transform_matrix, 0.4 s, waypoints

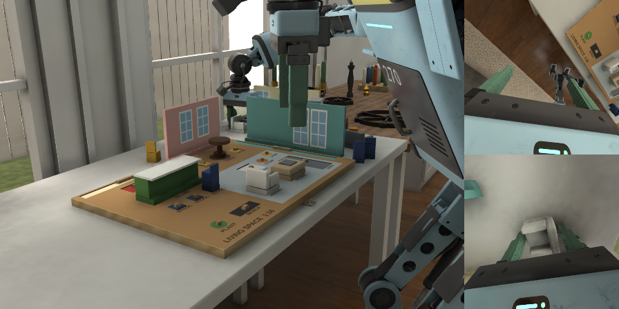R 441 -546 17, 0 0 -100, 85 -53 0, 66. L 385 376 269, 0 1 -100, 0 -100 -1, 110. Base. Camera 458 977 393, 1 -95 -30, -100 0 -3
right matrix: 0.531 0.847 -0.002 0.441 0.847 -0.531 0.001 -0.546 0.000 -0.002 -1.000 0.017; gripper: 0.066
left matrix: 1.000 0.000 0.000 0.385 0.000 -1.000 0.007 0.376 0.000 -0.007 -1.000 0.269; gripper: 0.110
base: 0.000 0.000 0.000

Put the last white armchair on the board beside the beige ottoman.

right matrix: 0.531 0.847 -0.002 0.441 0.847 -0.531 0.001 -0.545 -0.001 -0.002 -1.000 0.017; gripper: 0.045
